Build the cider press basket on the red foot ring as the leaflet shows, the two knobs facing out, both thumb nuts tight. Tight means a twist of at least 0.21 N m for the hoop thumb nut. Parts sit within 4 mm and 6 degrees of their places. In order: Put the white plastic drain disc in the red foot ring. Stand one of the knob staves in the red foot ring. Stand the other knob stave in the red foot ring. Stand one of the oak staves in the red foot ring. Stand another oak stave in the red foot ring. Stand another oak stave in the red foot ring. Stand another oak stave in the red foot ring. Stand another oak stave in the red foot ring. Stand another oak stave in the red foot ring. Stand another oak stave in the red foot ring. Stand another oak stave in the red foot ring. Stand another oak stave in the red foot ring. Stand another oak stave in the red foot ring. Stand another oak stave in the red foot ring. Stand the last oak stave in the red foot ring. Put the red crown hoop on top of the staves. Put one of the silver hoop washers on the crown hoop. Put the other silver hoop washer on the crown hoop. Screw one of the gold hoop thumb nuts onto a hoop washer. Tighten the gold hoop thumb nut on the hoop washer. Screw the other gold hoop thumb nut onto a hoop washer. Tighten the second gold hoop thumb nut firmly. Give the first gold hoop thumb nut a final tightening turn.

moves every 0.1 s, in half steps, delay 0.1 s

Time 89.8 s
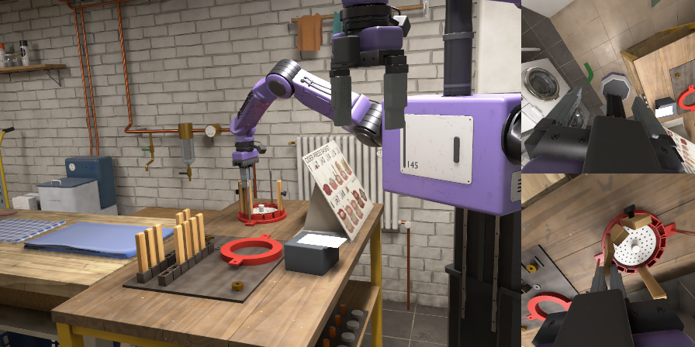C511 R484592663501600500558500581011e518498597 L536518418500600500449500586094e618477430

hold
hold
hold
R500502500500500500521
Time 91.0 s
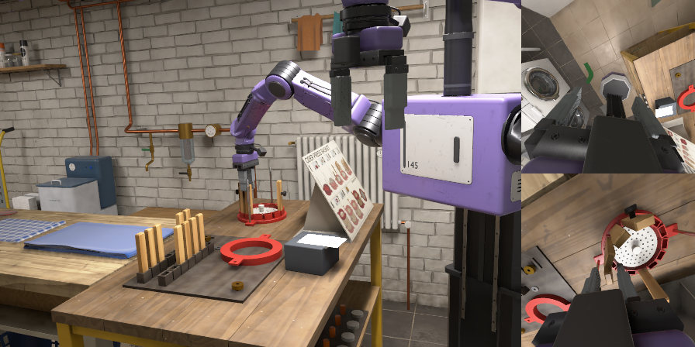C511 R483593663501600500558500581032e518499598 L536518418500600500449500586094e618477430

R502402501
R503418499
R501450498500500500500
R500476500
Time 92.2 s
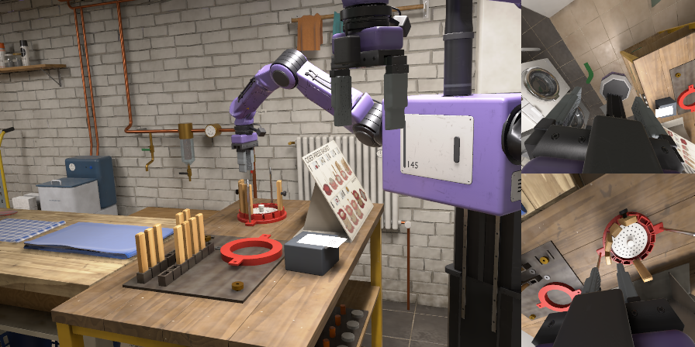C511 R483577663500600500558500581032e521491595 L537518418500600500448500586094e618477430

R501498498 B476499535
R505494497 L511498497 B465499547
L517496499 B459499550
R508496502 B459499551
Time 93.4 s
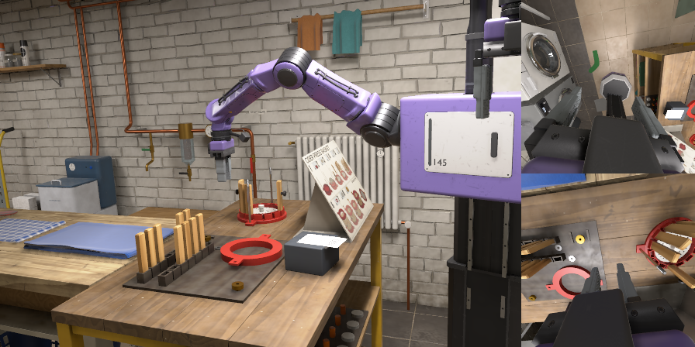C511 R462577623500600499530501596032e522491573 L590517407500600499424501565094e663477443

B557506574
B556505570
B551505561
B541504548
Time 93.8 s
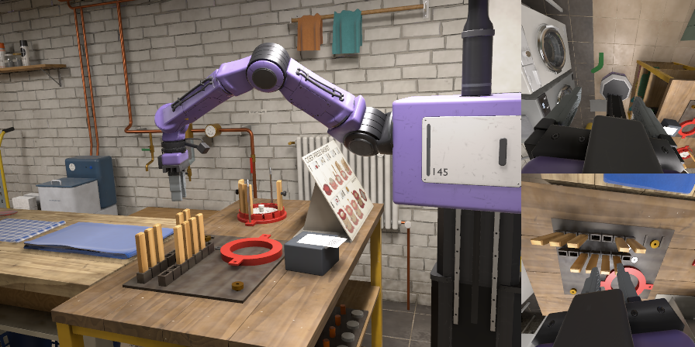C511 R436577564500600500510500600032e505491529 L605519378500600500413500549094e670477432

R501500509 B528503532
R503498509 L501496509 B513502510
R504500514 B504502493
L497492516 B502502480
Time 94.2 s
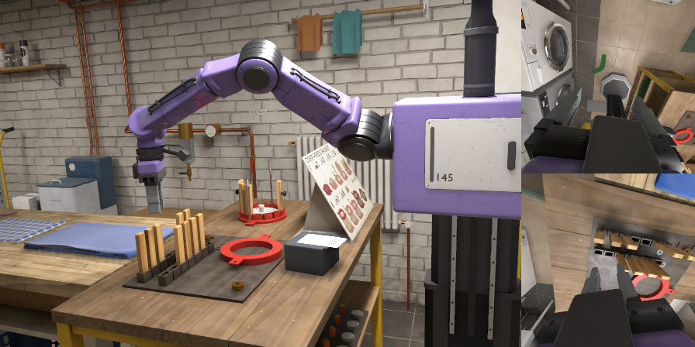C511 R429576540500600501502499600032e499491506 L612519368500600501409500542094e673477426

B506502469
R497502501 L494500498 B509501456
R497500495 B511501443
L494504492 B512501432
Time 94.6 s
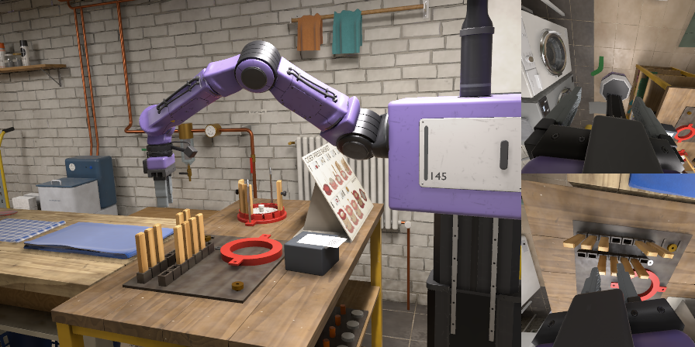C511 R432577558500600500511500599032e498491514 L597518369500600500413500550094e665477421

R500500506 B514501425
B515501418
L498498506 B516500414
R501500503 B516500412
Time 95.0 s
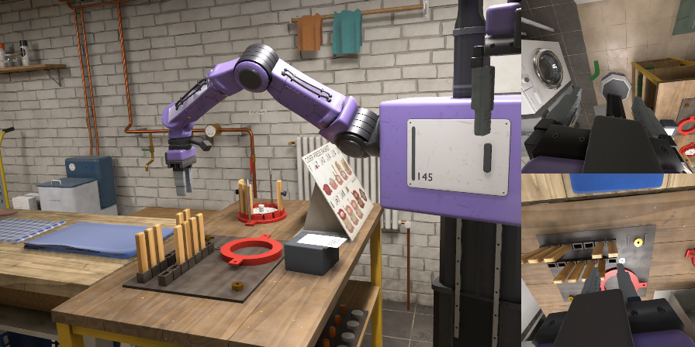C511 R442577590500600500531500595032e498491533 L565518372500600500425500566094e643477409

B516500414
B515500418
R502500501 B514500424
B513501433
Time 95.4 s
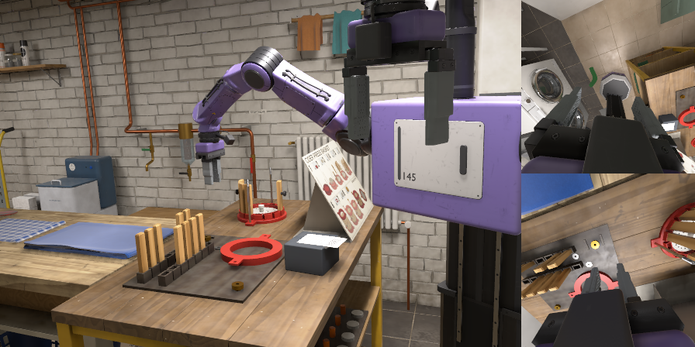C511 R460577622500600500551500586032e502491555 L532518382500600500442500581094e616477401

R500500500 L504498501 B511501445
B508501458
R499496496 L504500495 B505501471
R499496496
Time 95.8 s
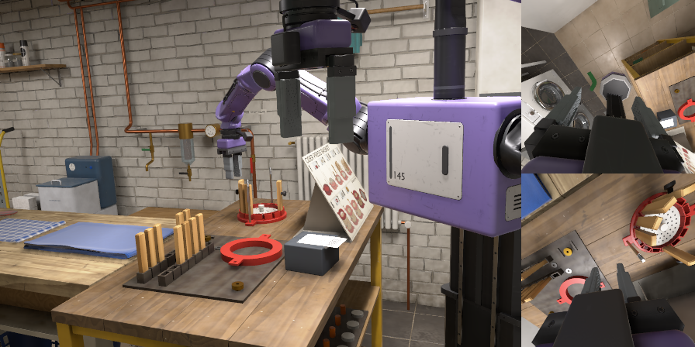C511 R474577640500600500562500578032e508491568 L513518392500600500453500588094e597477399

R499498496 L508498496
hold
L503500497
hold
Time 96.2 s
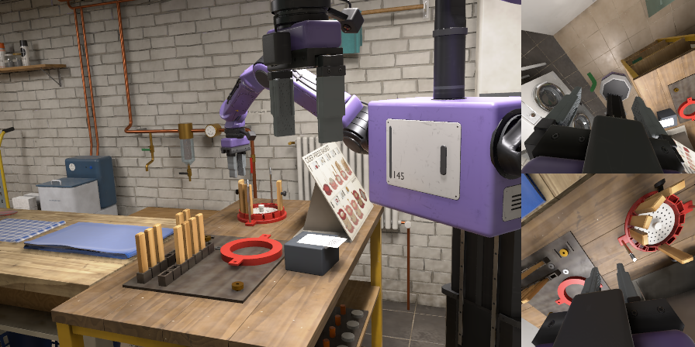C511 R476577641500600500564500577032e509491570 L512518393500600500455500589094e594477399

hold
hold
hold
hold
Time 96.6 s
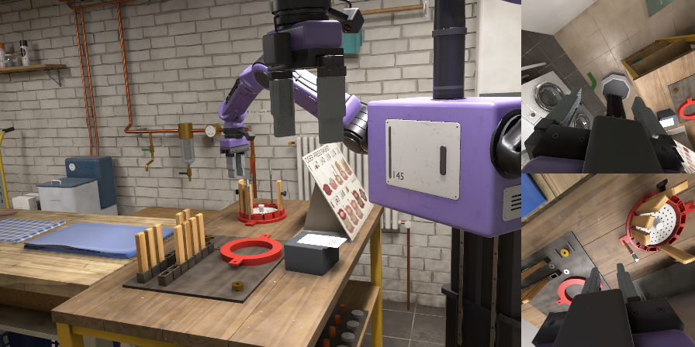C511 R476577641500600500563500577032e509491570 L512518393500600500454500589094e595477399

hold
hold
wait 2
R494500487500506500500 B500500500
R486502472500512500500
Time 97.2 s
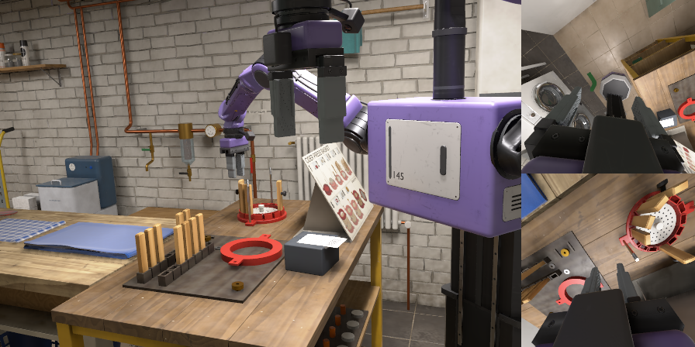C511 R476577641500600500563500577032e509491570 L512518393500600500454500589094e595477399

R468504443500522500500
R455508418500532500500
R442510399500542500500
R437510389500546500500
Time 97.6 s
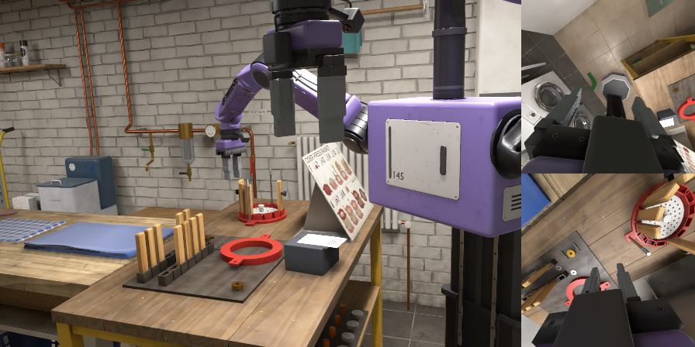C511 R472577634500600500570500571032e507491565 L512518393500600500454500589094e595477399

R434510384500548500500e481508416
R433510382498548499500e483512417
R433512382498550499500
R433512382498550499500
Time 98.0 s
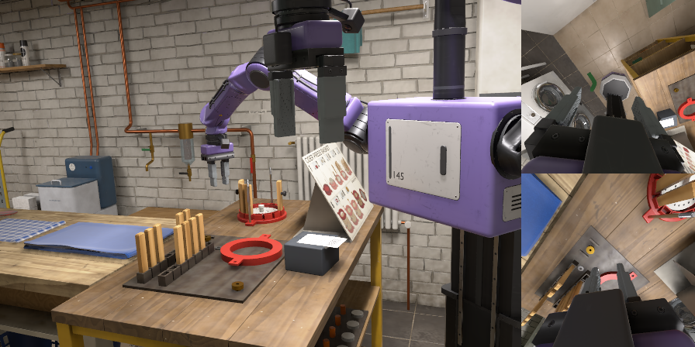C511 R461579617500600500586500551032e504491552 L512518393500600500454500589094e595477399

R433512382500550500500
R433512382500548500500
R433510382500548500500e495522436
R433512382498548499500e496526440
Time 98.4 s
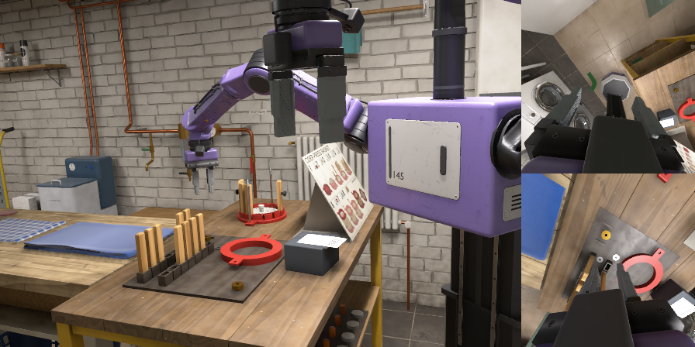C511 R451581598500600500597500526032e503494541 L512518393500600500454500589094e595477399

R433510382500550500500e495528444
R433512382497550501500e495530450
R433512382499550502500
R433512382499548502500
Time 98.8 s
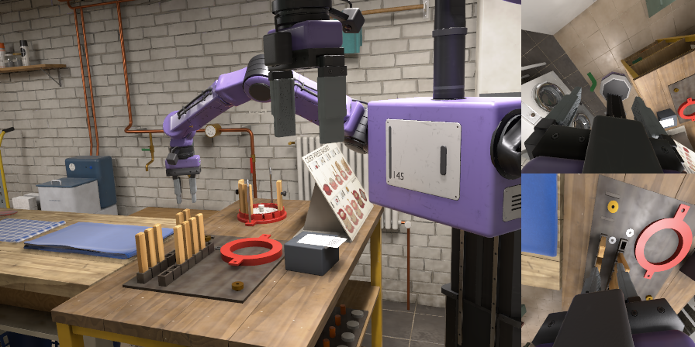C511 R440583580501600500600499500032e502498532 L512518393500600500454500589094e595477399

R436510385500548500500
R438510392500546500500
R451508411498538499500
R462506435499528502500
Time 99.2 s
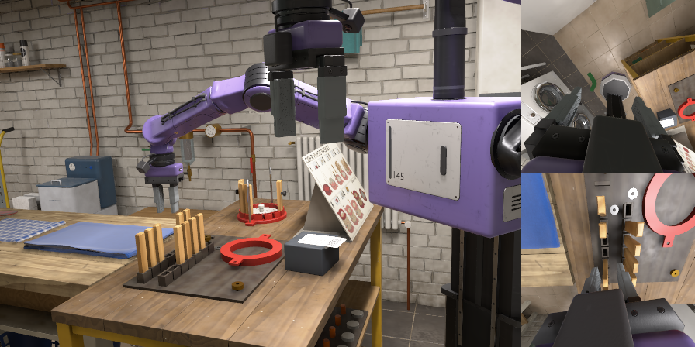C511 R430584562501600500596500474032e501503526 L512518393500600500454500589094e595477399

R479504462
R489500482499508502500
hold
hold
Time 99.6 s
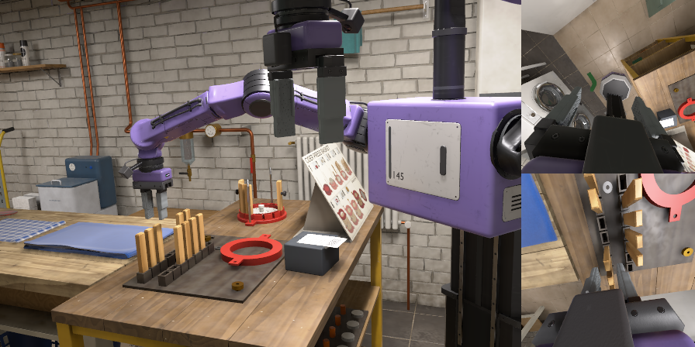C511 R425585554500600500593500462032e500506525 L512518393500600500454500589094e595477399

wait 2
R499510502
R501522504
R500542506e490526499
R501556504498498499500e488532498
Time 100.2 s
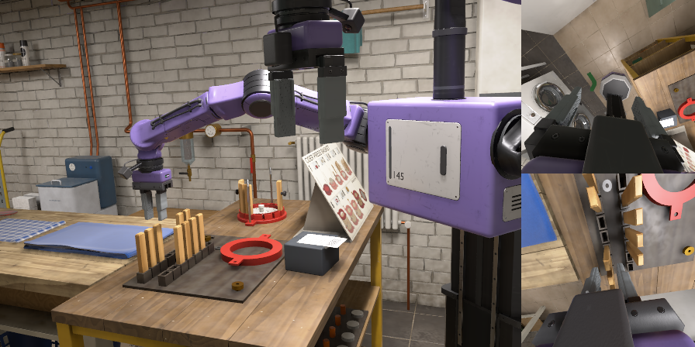C511 R425586553500600500592500462032e500507525 L512518393500600500454500589094e595477399

R499556502
R499546502
R500528500
hold
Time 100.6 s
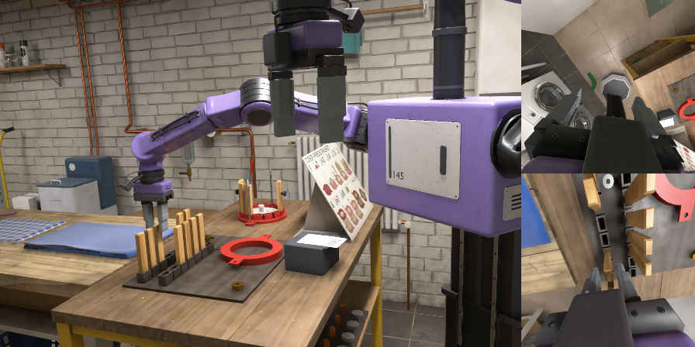C511 R424594554500600499593499462032e498511525 L512518393500600500454500589094e595477399

hold
hold
hold
R500502500500500500468
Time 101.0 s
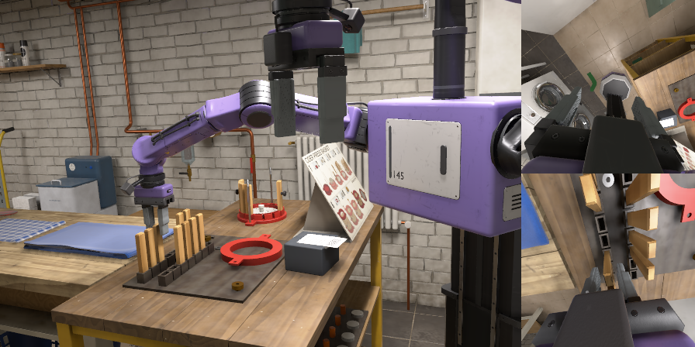C511 R425596554500600499593499462032e498512525 L512518393500600500454500589094e595477399

hold
R500500500
hold
R500492500
R500476500
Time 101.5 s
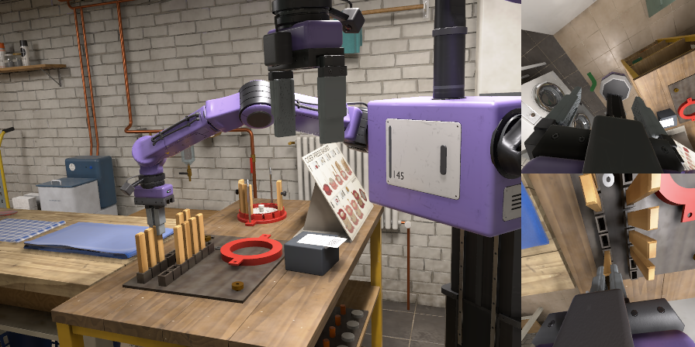C511 R425596554500600499593499462011e498512525 L512518393500600500454500589094e595477399

R499448502
R501414503500502500500
R510388514500508500500
R523376533500520500500e530434505
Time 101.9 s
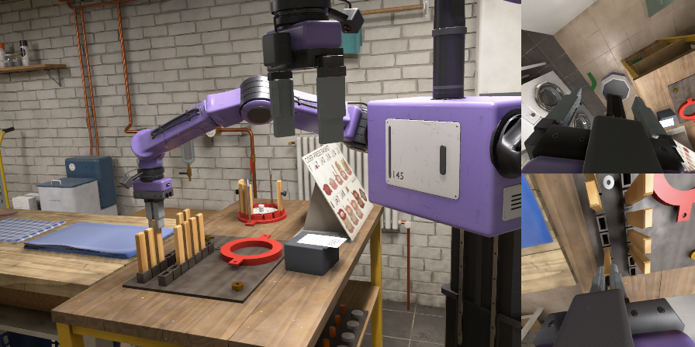C511 R424590554500600499593499462011e499509525 L512518393500600500454500589094e595477399

R535376555500530500500e530434510
R544382571501538498500
R551392584501542498500
R558408594501544498500
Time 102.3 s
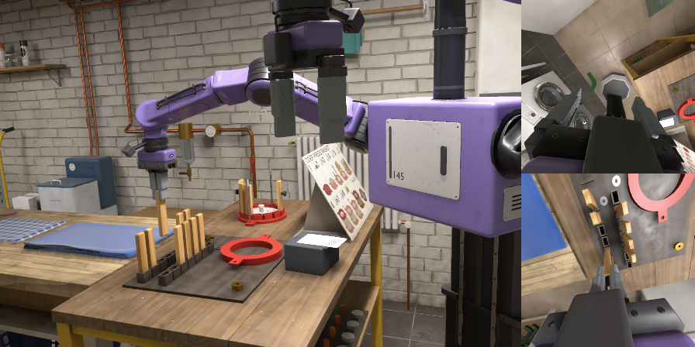C511 R429571561500600499587500451011e503498527 L512518392500600500454500589094e595477399

R567428605501546498500
R573450614501544498500e520462529
R577466619500544500500e513472531
R576478623500542500500e508478534
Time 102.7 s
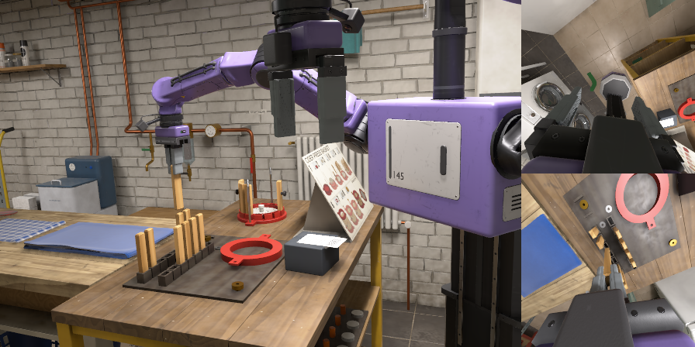C511 R438558576500600499573499431011e508490531 L512518393500600500454500589094e595477399

R578484624500542500500e506482540
R578488624501542498500
R578488624501542498500
R578488624501542498500
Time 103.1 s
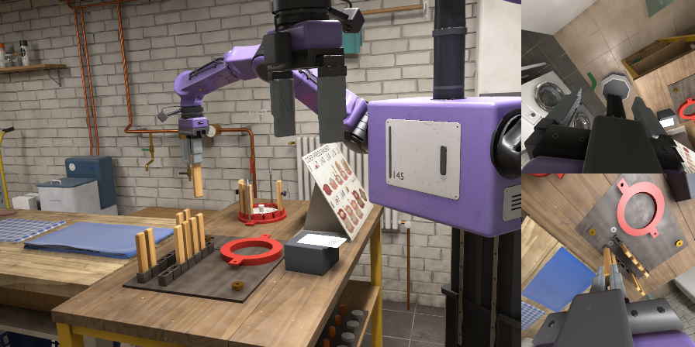C511 R450555595500600499555499417011e509487537 L512518393500600500454500589094e595477399

R578488624501540498500
R580488624503540499500e501496563
R580488624502540501500e500500567
R578488624502542501500e502504572
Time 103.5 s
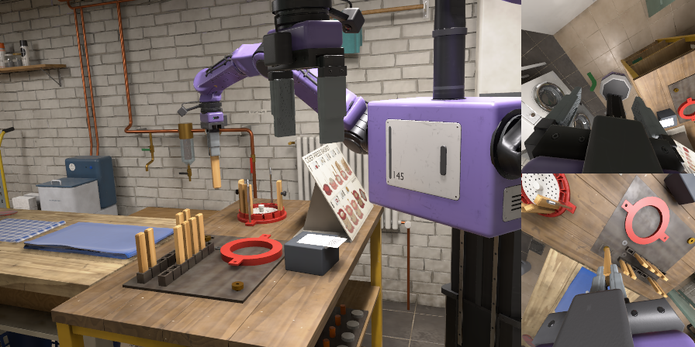C511 R463553615500600499535499406011e510485547 L512518393500600500454500589094e595477399

R578488624500542500500e506506580
R578488624501542498500
R580492624501542498500
R580494624501542498500
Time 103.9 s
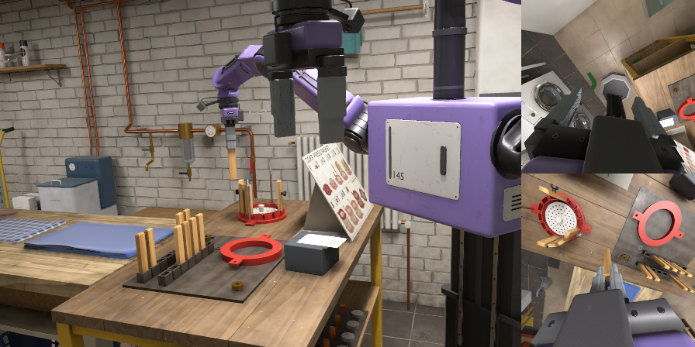C511 R475551634500600499513499401011e510485560 L512518393500600500454500589094e595477399

R576510617502540501500
R569532606502536501500
R553552582502528501500e503538564
R534558553
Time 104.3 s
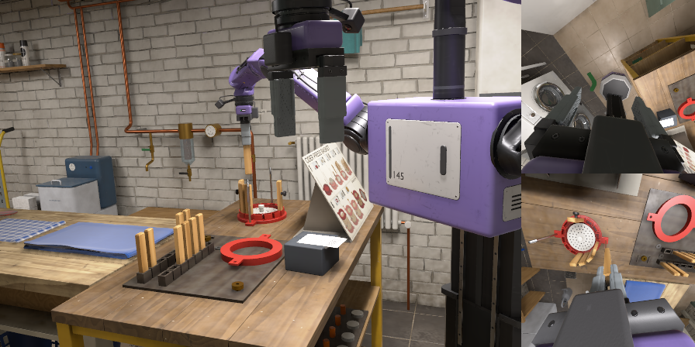C511 R487552653500600499491499400011e514488574 L512518393500600500454500589094e595477399

R515546526
R503528509
hold
hold
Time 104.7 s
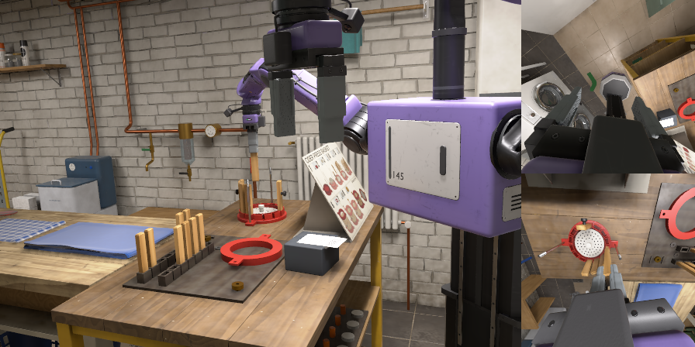C511 R491560660500600499484499401011e513493580 L512518393500600500454500589094e595477399

hold
hold
hold
R504512501
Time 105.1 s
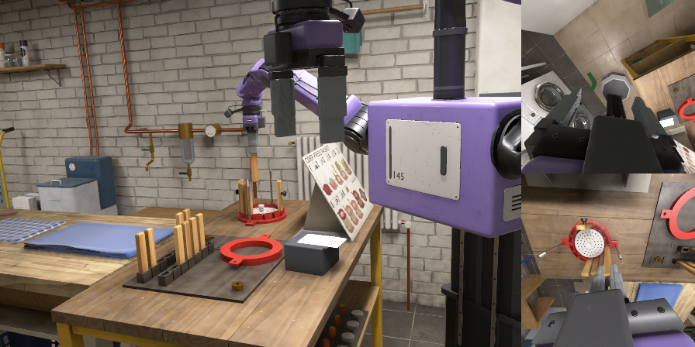C511 R491560660500600499484499401011e513493580 L512518393500600500454500589094e595477399

R506526500
R508554501
R506580502501502503500
R504606501
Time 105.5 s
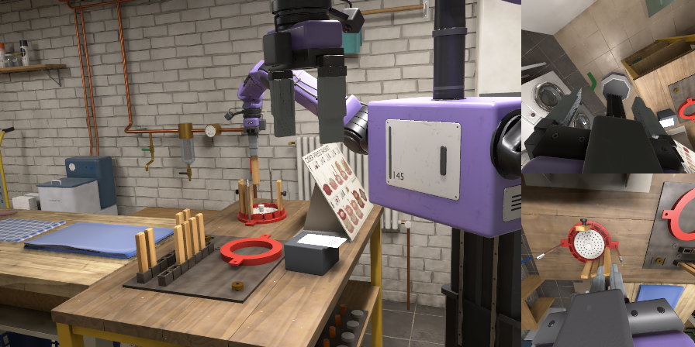C511 R492564660500600499484499401011e512494580 L512518393500600500454500589094e595477399

R500618500
R500614500e481544515
R501600498e483542513
R501580498e487536515
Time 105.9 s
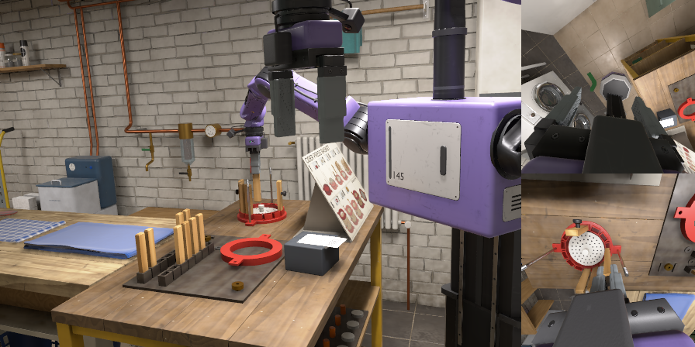C511 R492581660499600499483499401011e510499582 L512518393500600500454500589094e595477399

R501562498e493526510
R502546501e495520509
R502536501
R502524501
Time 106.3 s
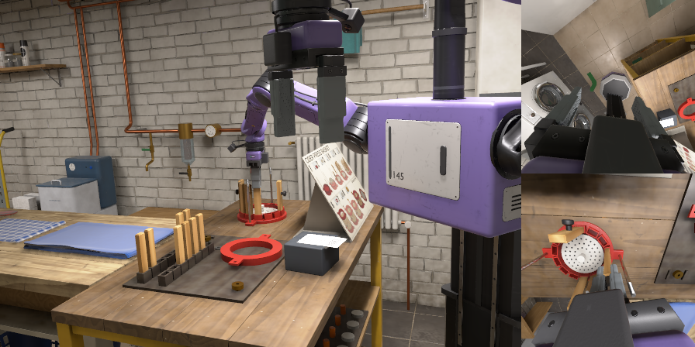C511 R492592660499600500483499401011e508504584 L512518393500600500454500589094e595477399

hold
hold
hold
R500500500500500500521
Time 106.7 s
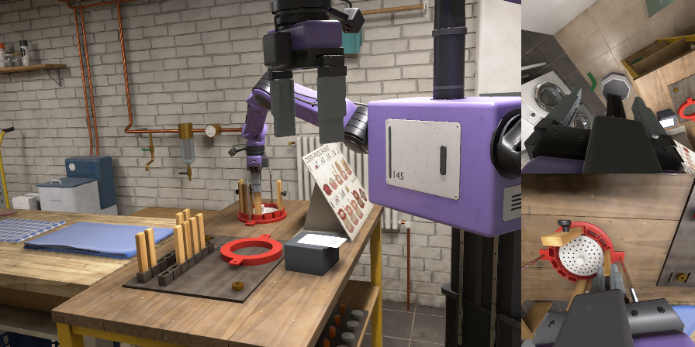C511 R492595660499600500483499401011e508506585 L512518393500600500454500589094e595477399

hold
R500500500
hold
R501496498
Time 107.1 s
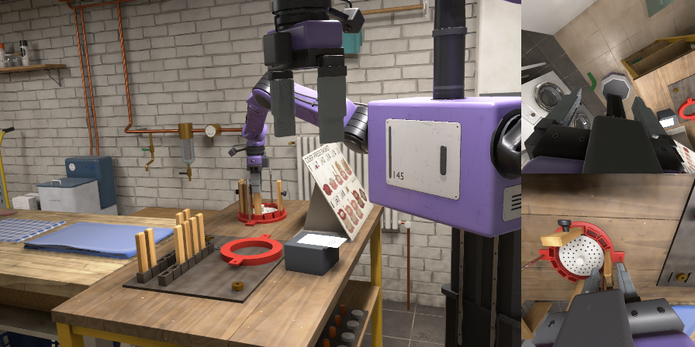C511 R492595660499600500483499401032e508506585 L512518393500600500454500589094e595477399

R501484498
R500464500
R500430500
R500398500
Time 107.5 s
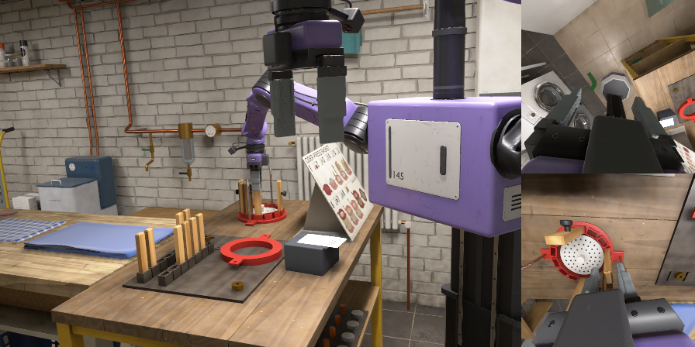C511 R492592660499600500483500401032e508505584 L512518393500600500454500589094e595477399

R496374492500496500500
R490368480500492500500e512446462
R472388451500484500500
R454416422501474498500
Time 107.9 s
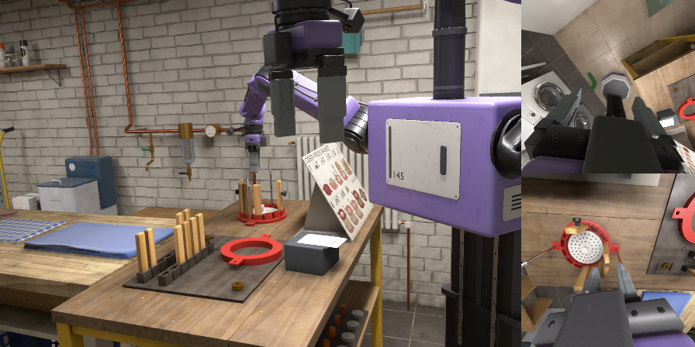C511 R491574658498600500485500401032e510497581 L512518393500600500454500589094e595477399

R437452396501466498500
R428478383499460497500
R425496375499458497500e484480405
R423504372498458499500e486488407
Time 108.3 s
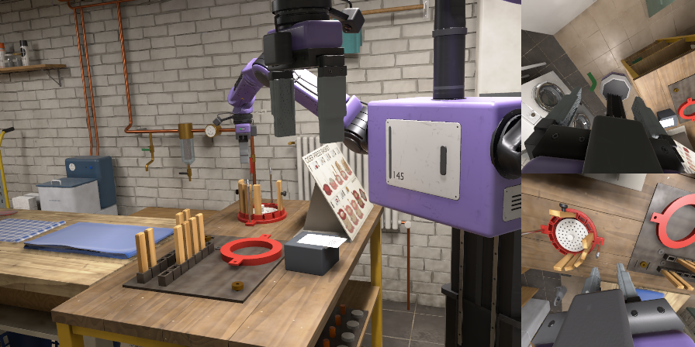C511 R481566643499600500503500400032e509490568 L512518393500600500454500589094e595477399

R423508372498458499500
R423510372498458499500
R423512372498456499500
R423512372500458500500
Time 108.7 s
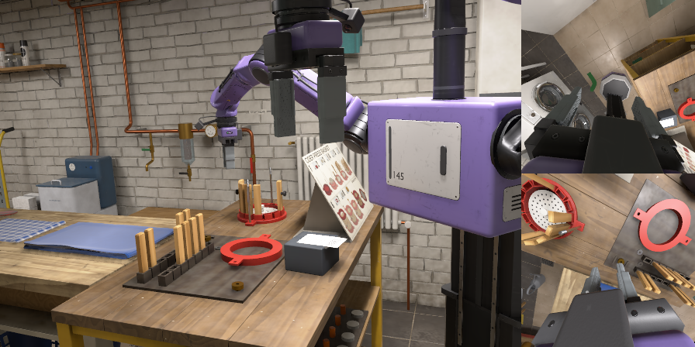C511 R469566624499600500525500403032e507488554 L512518393500600500454500589094e595477399

R423510374500458500500e498504428
R425510375500458500500e499508430
R425510375498458499500e499512437
R423510372498458499500
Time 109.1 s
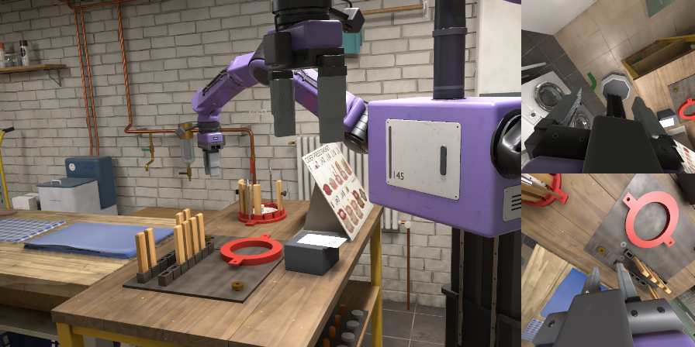C511 R457568604500600500547501412032e507488542 L512518393500600500454500589094e595477399

R423510372498458499500
R423510374500458500500
R425510375500458500500
R425510375499458502500e493524462
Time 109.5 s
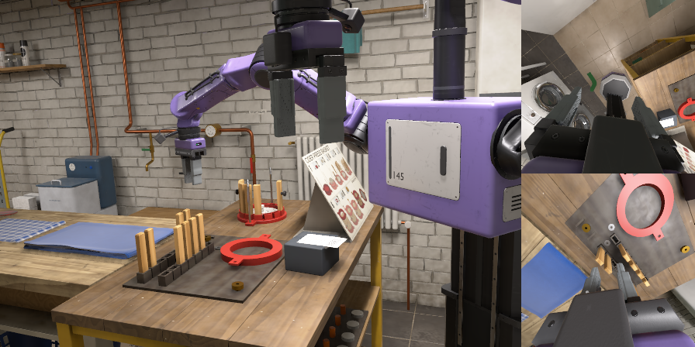C511 R445570584500600500566500425032e507490533 L512518393500600500454500589094e595477399

R425510375497458501500e490528465
R423510374497456501500
R423512374498458499500
R426520378500458500500
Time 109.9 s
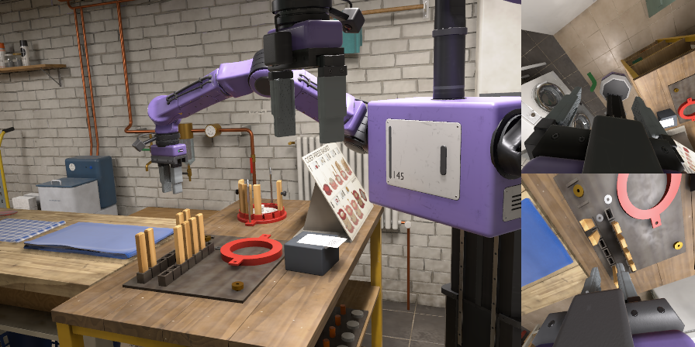C511 R433571565500600500582500442032e505495528 L512518393500600500454500589094e595477399

R434542391500464500500
R447564410499470502500
R465572440499480502500
R479566468
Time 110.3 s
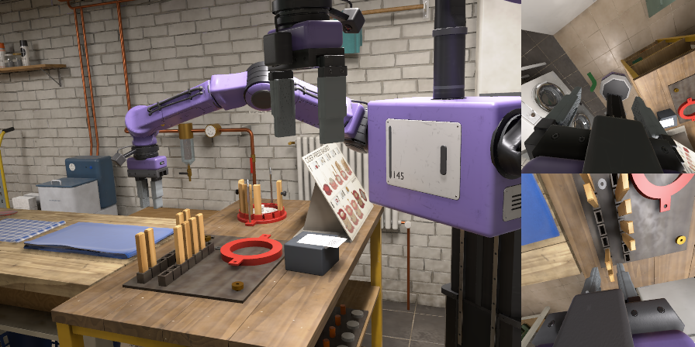C511 R423578548501600500591500459032e502502526 L512518392500600500454500589094e595477399

R491544489
hold
hold
hold
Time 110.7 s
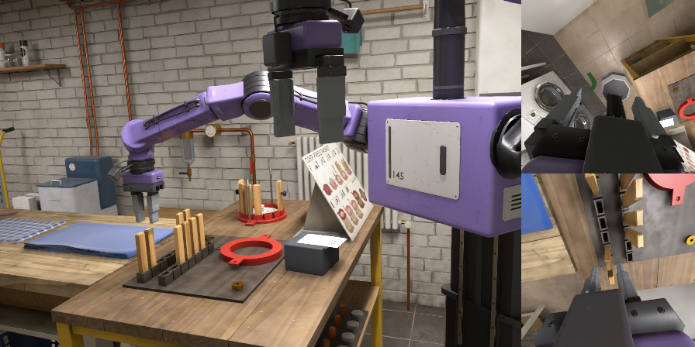C511 R421585545500600500592500462032e499507525 L512518393500600500454500589094e595477399

hold
hold
R500510500e497510495
R500522500498500499500
R500542500
